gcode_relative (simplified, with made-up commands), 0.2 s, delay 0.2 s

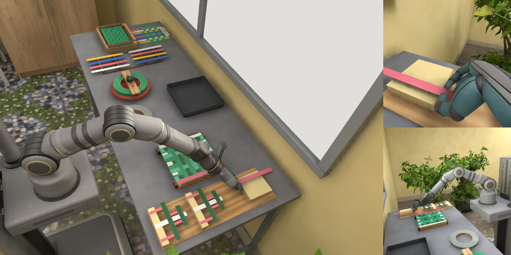R 663 -230 28, 64 0 -77, 0 -100 0, 5, tips 15 25 91, 15 50 92, 6 37 57. Base. Camera 192 -639 945, 34 59 -73, 90 -44 7

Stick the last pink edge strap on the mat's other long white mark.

G91 G1 X0.1 Y0.1 Z5.1 A0.0 B0.0 C0.0 S1.8
